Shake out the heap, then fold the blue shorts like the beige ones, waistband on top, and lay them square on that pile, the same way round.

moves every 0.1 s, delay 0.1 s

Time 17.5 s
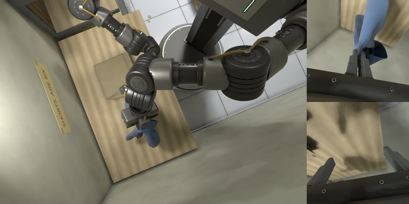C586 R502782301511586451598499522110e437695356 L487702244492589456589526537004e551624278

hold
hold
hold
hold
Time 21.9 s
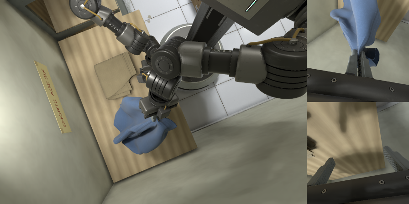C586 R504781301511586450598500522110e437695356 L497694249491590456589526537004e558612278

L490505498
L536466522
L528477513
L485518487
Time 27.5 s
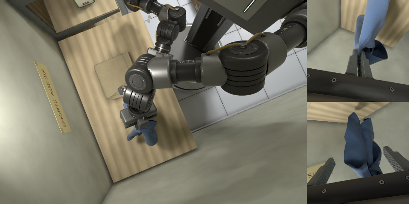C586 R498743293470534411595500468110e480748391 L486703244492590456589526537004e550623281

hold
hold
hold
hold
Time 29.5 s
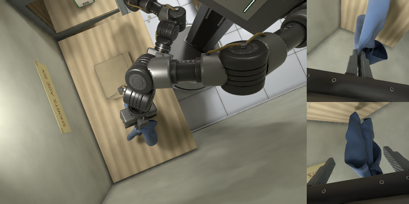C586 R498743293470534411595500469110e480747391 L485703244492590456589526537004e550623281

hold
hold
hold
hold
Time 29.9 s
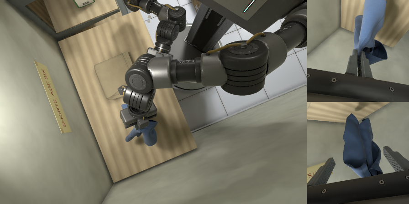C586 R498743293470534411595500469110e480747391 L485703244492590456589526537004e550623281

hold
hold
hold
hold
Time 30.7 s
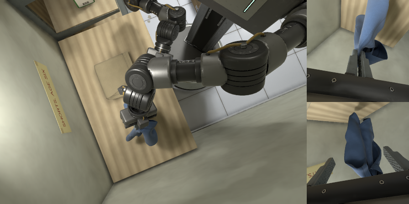C586 R498743293470534411595500469110e480747391 L485703244492590456589526537004e550623281

hold
hold
hold
hold
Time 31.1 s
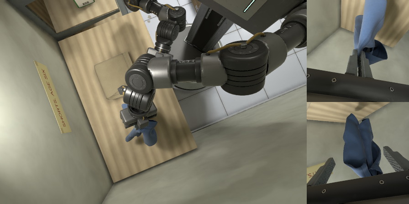C586 R498743293470534411595500469110e480747391 L485703244492590456589526537004e550623281

hold
hold
hold
hold
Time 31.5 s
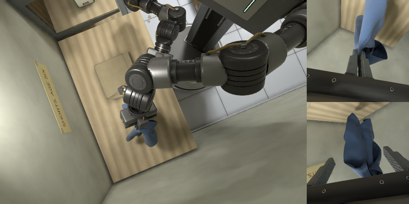C586 R498743293470534411595500469110e480747391 L485703244492590456589526537004e550623281

hold
hold
hold
hold
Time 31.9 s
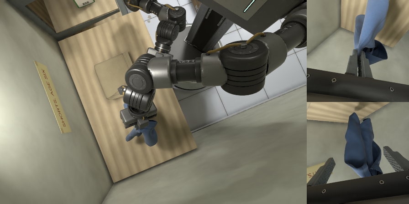C586 R498743293470534411595500469110e480747391 L485703244492590456589526537004e550623281

hold
hold
hold
hold
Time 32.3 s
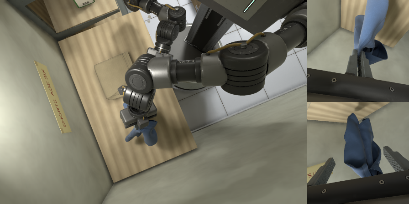C586 R498743293470534411595500469110e480747391 L485703244492590456589526537004e550623281

hold
hold
hold
hold
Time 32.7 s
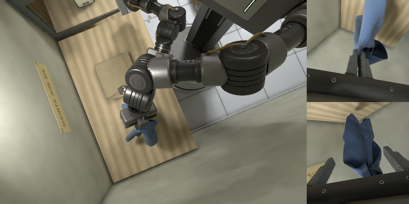C586 R498743293470534411595500469110e480747391 L485703244492590456589526537004e550623281

hold
hold
hold
hold
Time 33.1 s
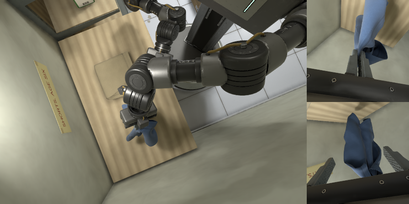C586 R498743293470534411595500469110e480747391 L485703244492590456589526537004e550623281

hold
hold
hold
hold
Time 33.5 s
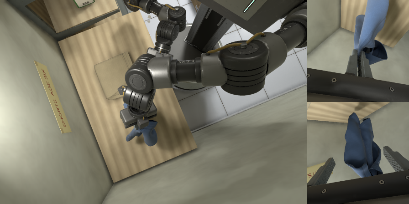C586 R498743293470534411595500469110e480747391 L485703244492590456589526537004e550623281

R500500500500500501494
R498498498500500504500
R495497496499500507491e503501503
R492496494498500510500e505503508
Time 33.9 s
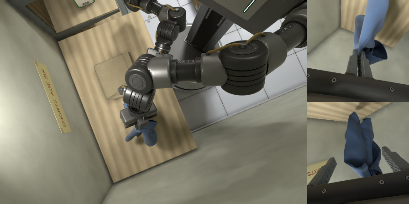C586 R497742292469532411595505469097e481748391 L485703244492590456589526537004e550623281

R492495495498500511494e508503509
R492494495498500512500e509503508
R492494494498501512493e509503508
R491495493498501513500e509503507
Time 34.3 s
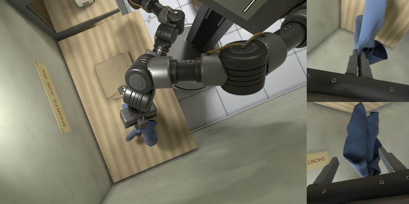C586 R494740290463524410592521467084e484749395 L485703244492590456589526537004e550623281

R491494493498500514494e507503506
R491493493499500515500e502501503
R491493494499501515493e497499498
R491493494498501516500
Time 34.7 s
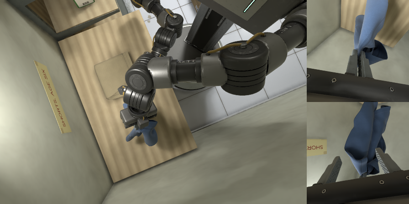C586 R490737287458513410585539466071e485750396 L485702244492589456589526537004e550622281

R492492493498501516494
R492492493498501517500
R493492493499501517493
R493492493499501518500
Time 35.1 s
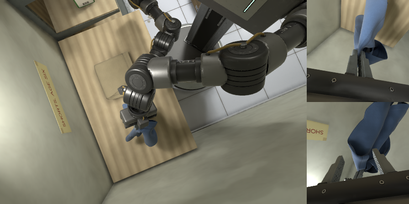C586 R486734284455500411572559464058e483749394 L486703244492590456589526537004e550623281

R494492493498501518494
R494492493498501518500
R495492494499501518493
R496492494499501518500
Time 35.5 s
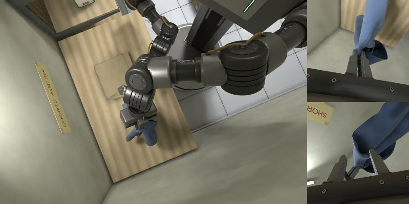C586 R483731280456486411553575461045e480747392 L485703244492590456589526537004e550623281

R496492494499501519500
R496493494499502519500e489495492
R497494494499502519500
R498494495499501519500
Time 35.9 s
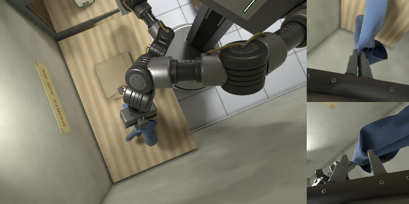C586 R482728278460472413529587459045e475745389 L485703244492589456589526537004e550623281

R499494495499501518500
R499495495499502518500
R500496495499502519500
R500497496498502519500
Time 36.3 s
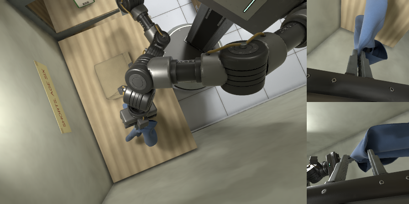C586 R481725276467460414503590457045e472744386 L486703244492589456589526537004e550623281

R500498496498502518500
R501498496499501517500
R501499497499501517500
R501500497499502517500
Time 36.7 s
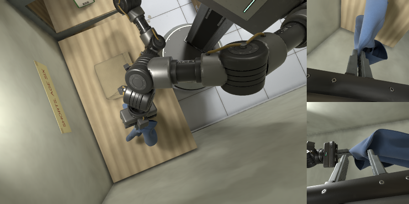C586 R481725274477451416478587455045e469742384 L485703244492590456589526537004e550623281

R502500497499502517500
R502501498498501516500
R501502498498501515500
R501502498498502515500e493494493
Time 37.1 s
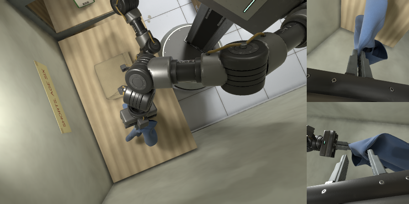C586 R482725273488444418457578454045e467740382 L486703244492590456589526537004e550623281

R502503499498502515500
R501503499498501514500
R501503499499501513500
R501503500499501513500
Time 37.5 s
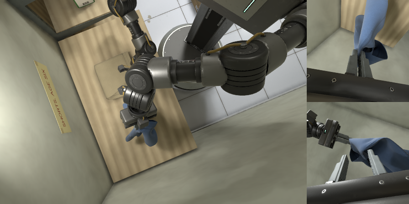C586 R483727272498441420440565453045e464738379 L485703244492590456589526537004e550623281

R501504500498501512500
R501504500498501511500
R501504500498501511500
R500505501498501511500
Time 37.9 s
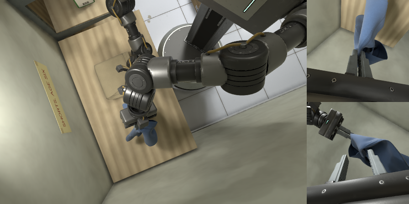C586 R483729272508439421429552452045e463737378 L485703244492590456589526537004e550623281

R500504501499501510500
R500504501499501509500
R500504501498500508500
R501504501498500507500
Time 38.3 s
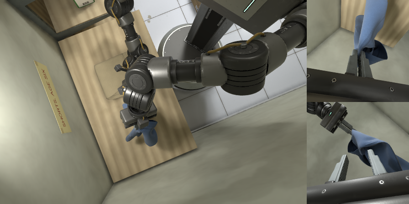C586 R483731273515438423422541452045e462736377 L485703244492589456589526537004e550623281

R500503501499500506500
R500502501500500504500
hold
hold
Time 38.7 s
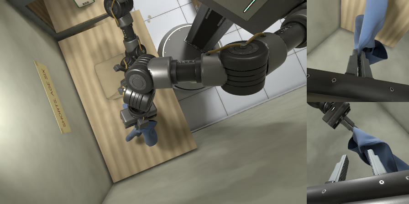C586 R483732273519439423420535452045e461735377 L485703244492590456589526537004e550623281

hold
hold
hold
hold
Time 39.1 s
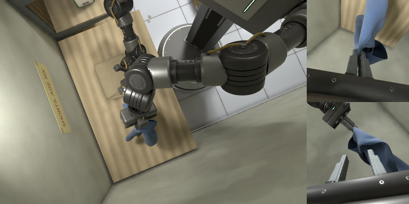C586 R483732273519439423420535452045e461735377 L486703244492590456589526537004e550623281

hold
R501499497
R502498494500500500497
R504497490
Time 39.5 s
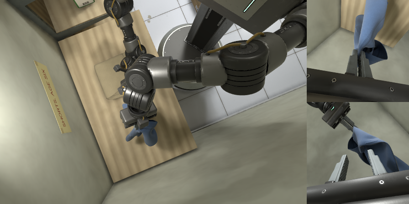C586 R483731272519439423420535452045e462735375 L485703244492589456589526537004e550623281

R505496487
R505495486
R505495487
R505493487
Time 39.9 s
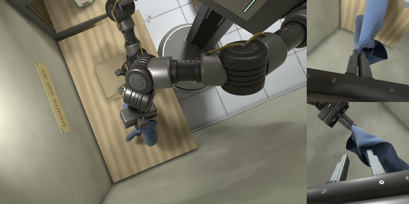C586 R485729266519439423420535452042e464735371 L486703244492590456589526537004e550623281

R505491486
R504489485
R504488485
R503488485
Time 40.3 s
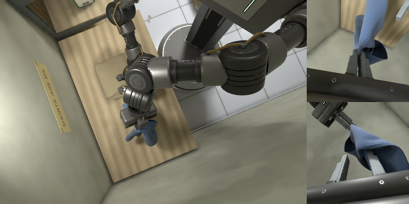C586 R487725260519439423420535452042e464733366 L485703244492590456589526537004e550623281

R503488487
R503491491
R502494494
hold
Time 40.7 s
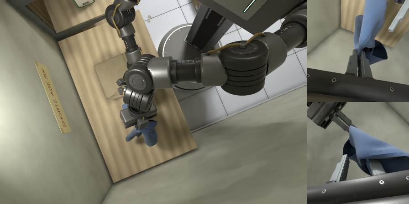C586 R488721255519439423420535452042e464731363 L485703244492590456589526537004e550623281

R500499500
R500500500500500500488
hold
hold
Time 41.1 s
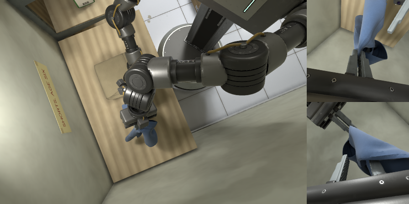C586 R488721255519439423420535452030e464731362 L485703244492590456589526537004e550623281

hold
R500499501500500500490
hold
hold
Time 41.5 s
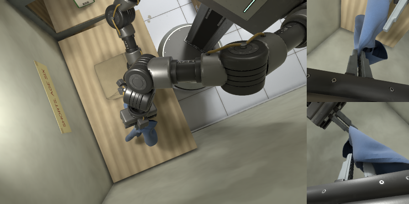C586 R488721255519439423420535452020e464731363 L485703244492590456589526537004e550623281

R501500500
R501500500500500500490
hold
hold
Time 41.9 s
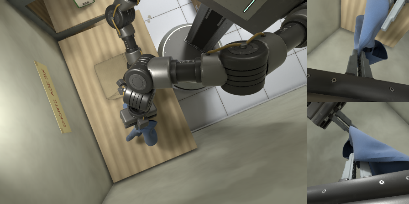C586 R488721255519439423420535452010e464731363 L486703244492590456589526537004e550623281

hold
R500500500500500500495
R500500500500500500495
hold
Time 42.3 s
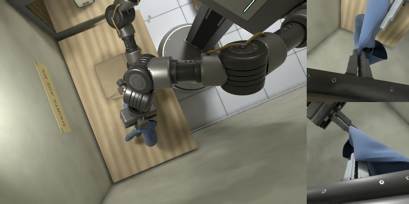C586 R488721255519439423420535452003e464731363 L485703244492590456589526537004e550623281

hold
hold
hold
hold
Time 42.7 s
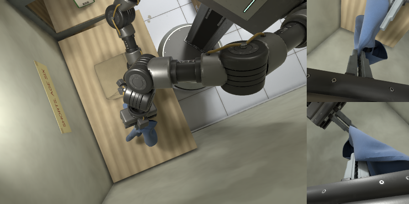C586 R488721255519439423420535452003e464731363 L485703244492590456589526537004e550623281

hold
hold
hold
hold
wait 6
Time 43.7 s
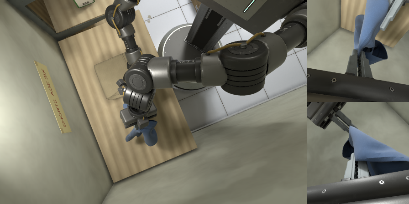C586 R488721255519439423420535452003e464731363 L485703244492590456589526537004e550623281

hold
hold
hold
hold
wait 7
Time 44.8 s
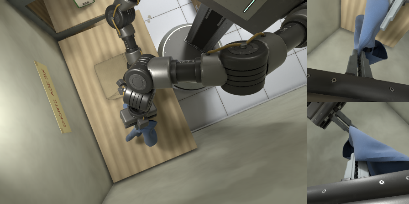C586 R488721255519439423420535452003e464731363 L485703244492590456589526537004e550623281

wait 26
L500500500500500500516
hold
hold
hold
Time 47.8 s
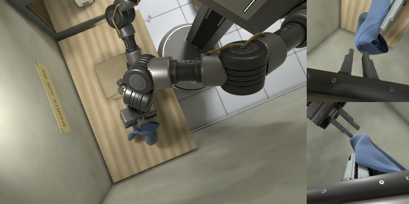C586 R488721255519439423420536452003e464731363 L485703244492590456589526537020e550623281

L501499500500500500520
hold
hold
hold
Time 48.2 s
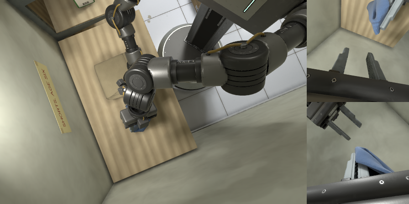C586 R488721255519439423420536452003e464731363 L486702244492590456589526537040e550622281

L500500500500500500520
hold
hold
hold
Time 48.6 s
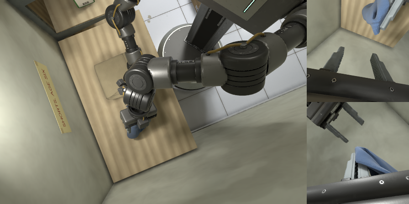C586 R488721255519439423420536452003e464731363 L485702244492590456589526537060e550623281

R500499501 L502499501
R499499501501500500500 L504498502500499501500
R497498501503499499500 L507496503501497501500
R496497501505498498500 L510495504501495502500
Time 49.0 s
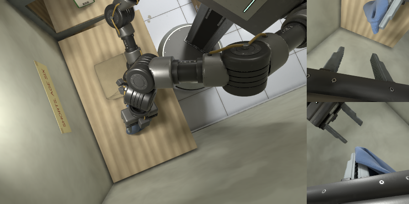C586 R487721255519440422420537452003e462730364 L487702244492590456588526538060e551621280

R494496502507497498500 L514493506502493503500
R492495503508497498500 L517491507502492503500
R491495504509496497500e474482511 L519490507502492503500
R490495504511495497500 L520490508502491504500
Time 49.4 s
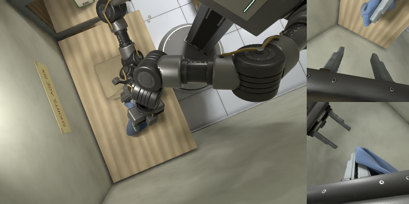C586 R484719256521449416424546453003e453725368 L494698247493590458582529549060e557616276

R489494504513495497500 L521489508503489505500
R489494504513495496500 L520490508503488504500e517485494
R489493505513495496500 L519491508503489504500e515484498
R488493505514494496500 L518492507503489505500e515484499
